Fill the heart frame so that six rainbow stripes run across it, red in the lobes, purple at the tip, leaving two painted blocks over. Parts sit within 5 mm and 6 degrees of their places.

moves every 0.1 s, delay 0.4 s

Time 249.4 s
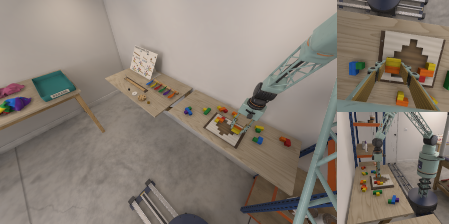C547 R631683377500600500427500568054e604499319

hold
R500500500
hold
hold
R500500500500500500510
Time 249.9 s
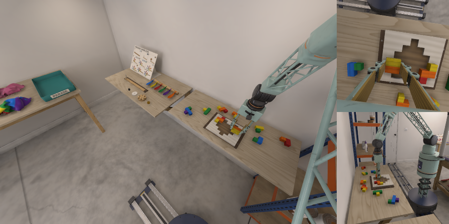C547 R631684377500600500427500568054e604501319

R500500500500500500508
hold
hold
R500497500
R500493500
R500486501
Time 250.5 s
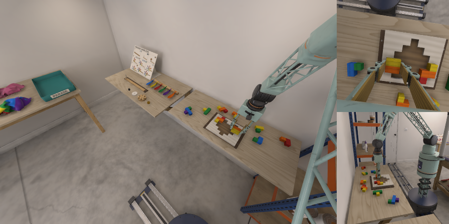C547 R631685377500600500426500568063e604501319

R500479503500501500500
R498480510500502500511
R495487521500505500500
R493495535500507500500
R491499545499510500500
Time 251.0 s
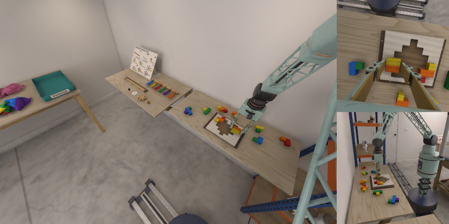C547 R631679377500600500427500568062e603497317

R489500553500511500500
R488502557501512500500
R488501558501512500500
R489500558502512500500
R489501558502512500500
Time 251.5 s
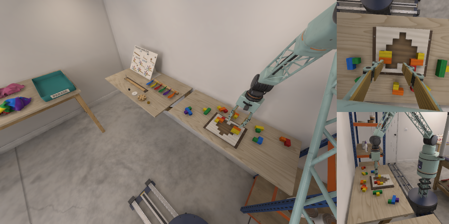C547 R628675393500600499435501576073e598503324

R489501556502512499500
R490503551502510499500
R491507541503508500500
R495509528503506500500
R498512515
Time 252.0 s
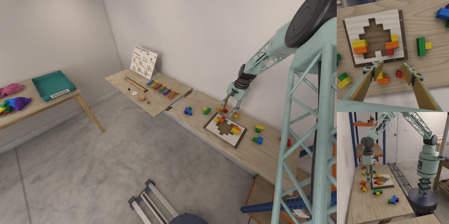C547 R622675422500600498453502588073e592519337

R499510507502501500500
hold
hold
hold
hold
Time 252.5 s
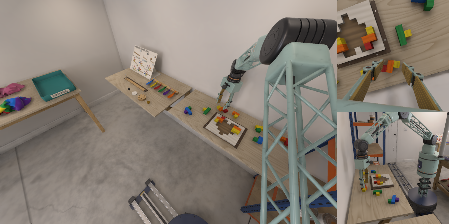C547 R619679437500600498464502593073e591531344

hold
R500504500
R500509500
R500514500500501500500
R500515500
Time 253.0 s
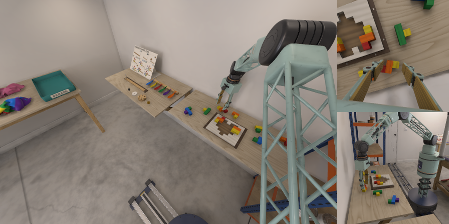C547 R619680438500600500464500593073e591530344

R500514500
R500512500
R500507500
R500503500
R500501500
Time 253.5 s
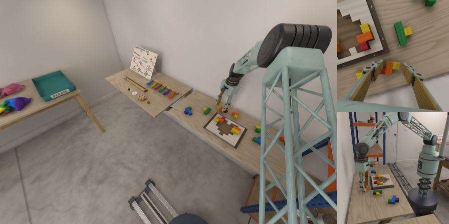C547 R619685438500600500465500593073e591534345

R500501500501500500468
hold
R500499500
hold
hold
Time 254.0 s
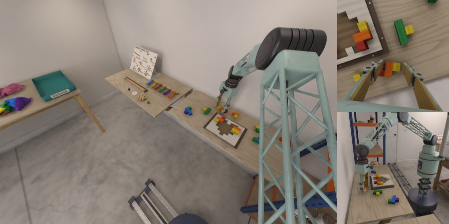C547 R619688438500600500464500593073e591535346

hold
hold
hold
R500495500
R500488500
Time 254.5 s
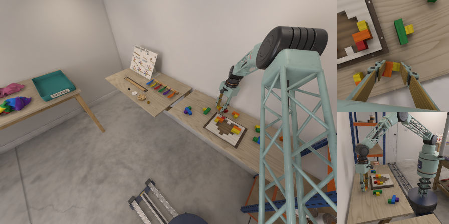C547 R619688438500600500464499593053e591534346

R500477499499499500500
R500470498499497500500
R500470492499490500500
R500476485500483500500
R500487477500474500500
R500494471499467500500
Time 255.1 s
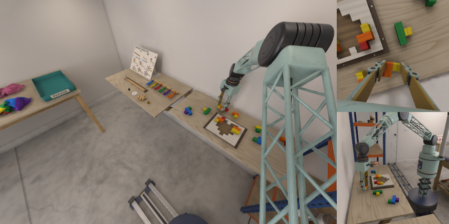C547 R619680437500600500463500593053e591529343

R500499467499462500500
R501500466498461500500
R501499465498461500500
R501500466498460500500
R500500465498460500500
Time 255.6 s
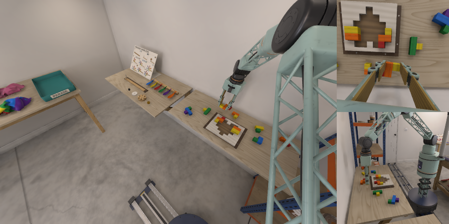C547 R619674424500600502419499559053e590516336

R500500465498460500500
R500499465499460500500
R500500466499460500500
R500499466498461500500
R500500468498463500500
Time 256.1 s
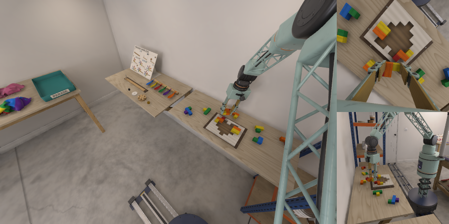C547 R619673408500600501400500498053e592505328

R501501473498469500500
R500504479498476500500
R500507488498485500500
R500509494499493500500
R500507498
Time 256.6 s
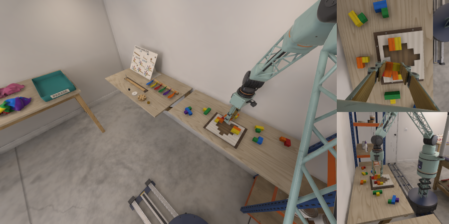C547 R619674391500600501422501437053e593497321

hold
R500499500500500500500
hold
hold
R500501500
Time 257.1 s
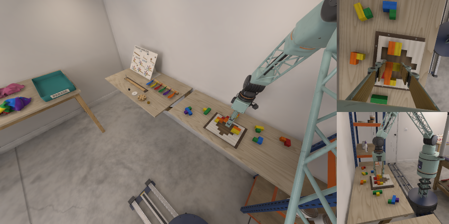C547 R619677388500600500432500427053e594498321

R501503500
R501504500500499500500
R501505500
R500505500
R500506500
R500506500
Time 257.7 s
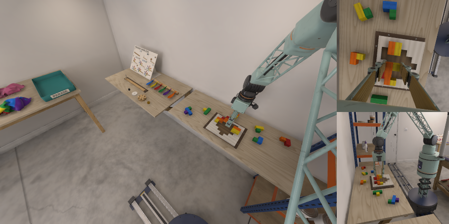C547 R620677388500600500432500426053e594498322

R500506500
R500506500
R500505500
R500505500
R500506500
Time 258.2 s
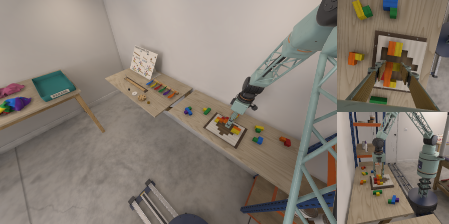C547 R620680388500600500433500426053e595500323

R500506500
R500506501500501500500
R500505501
hold
hold
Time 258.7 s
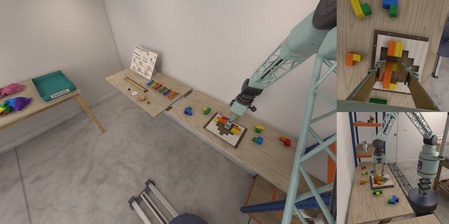C547 R620683388500600500433500426053e595502324

hold
R500500500500500500510
R500500500500500500508
hold
hold
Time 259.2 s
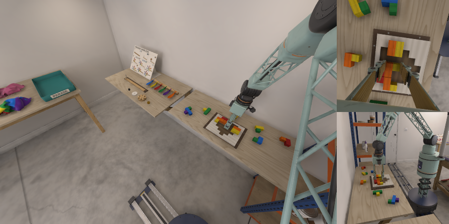C547 R620685388500600500432500427053e595503325

R500497500
R500492500
R499486500
R498480502
R494480508500500500539
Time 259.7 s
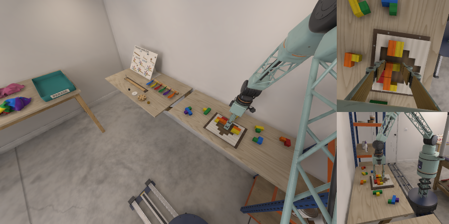C547 R620685388500600500432500427061e595503325

R488486517
R481495527
R474500536
R470500542
R468501545
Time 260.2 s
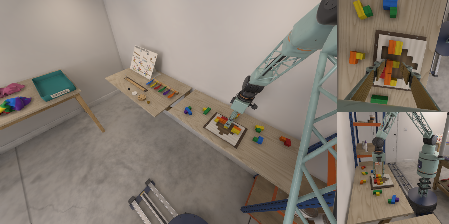C547 R618677390500600500432501427063e592499323

R468501546
R468501545
R470504541
R474510536502501501500
R481513527
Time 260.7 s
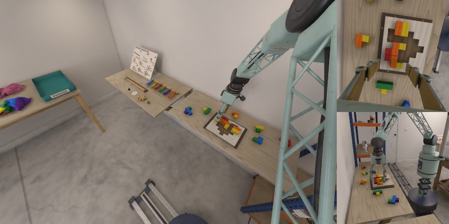C547 R604676409500600499432499427101e582507333

R488511517
R494506507
hold
hold
R501500500
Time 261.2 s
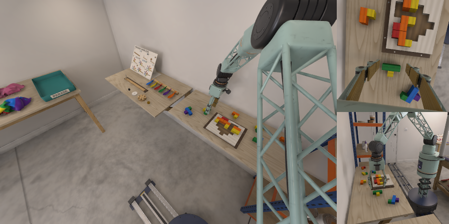C547 R591680427500600498431499427101e574518341

hold
hold
hold
R500503501
R500508501
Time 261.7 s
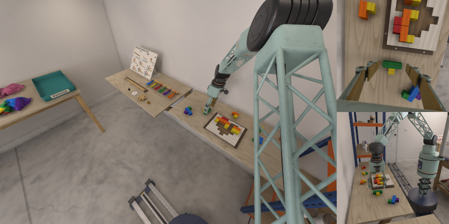C547 R590681429500600500431500427101e574518341

R500513501
R500515501
R500514501
R500511500
R500506500
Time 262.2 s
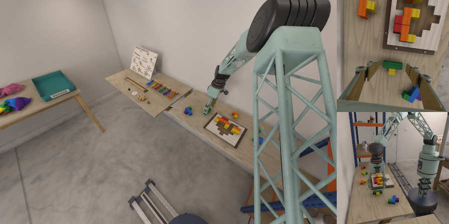C547 R590684429500600500431500427101e574520342

hold
R500501500
R500500500500500500468
hold
hold
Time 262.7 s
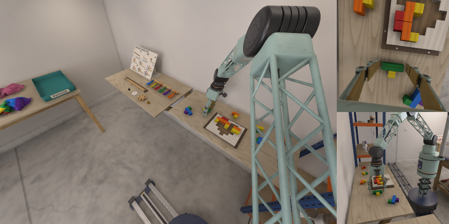C547 R590688429500600500431500427101e575523344

hold
hold
hold
hold
hold
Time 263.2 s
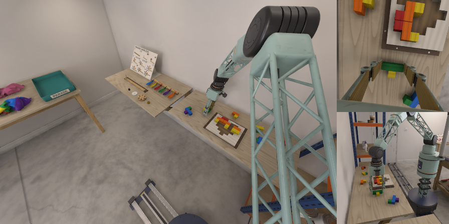C547 R590688429500600500431500427081e575523344

R500495500
R500488500
R500475498500501500500
R502468495500504500500
R506469486499511500500
R512479476499520500500
R517490464499529500500
